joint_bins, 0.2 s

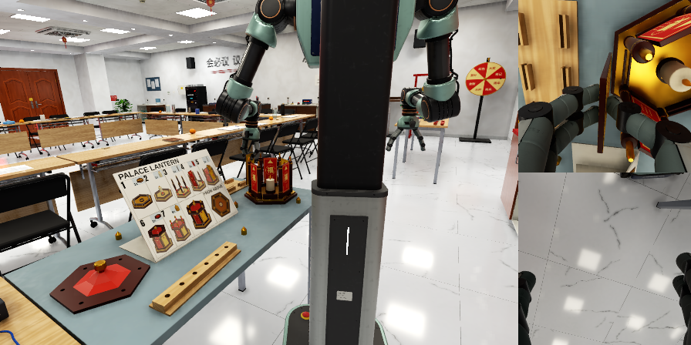R joints 7 14 94 15 -100 -89, 453 -320 969, 0 0 -100, 0 100 0, 126, tips 0 -75 146, 12 74 147, -12 74 147. L joints -8 28 99 22 -88 71, 385 398 935, 3 9 -100, -39 -92 -10, 0, tips 0 8 145, 12 -9 146, -12 -9 146. Torso joints 932. Base. Camera -953 110 1249, 95 17 -28, 17 -98 -3

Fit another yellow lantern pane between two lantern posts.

128 128 128 128 128 128 255 128 128 128 128 128 128 128 128 128 127 125 130 125 126 128 0 128 128 128 128 128 128 128 128 128 128 128 128 128
